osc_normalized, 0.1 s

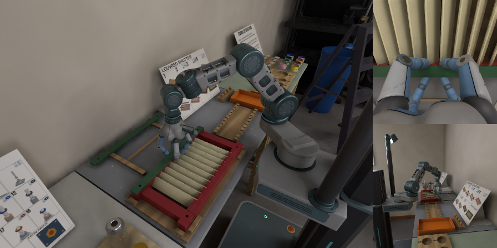R 487 227 59, -3 0 -100, 72 70 -2, 44, tips 0 -32 156, 31 0 157, 0 31 157, -31 0 157. Base. Camera 84 774 696, 43 -68 -59, -84 -54 1

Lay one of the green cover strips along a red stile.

[0.000, 0.000, 0.000, 0.000, 0.000, 0.000, 0.48, 0.000, -0.046, 0.011, 0.075, 0.013, 0.031, -0.006, 0.066, 0.025, -0.069, 0.013, 0.025, 0.000, 0.000, 0.000]
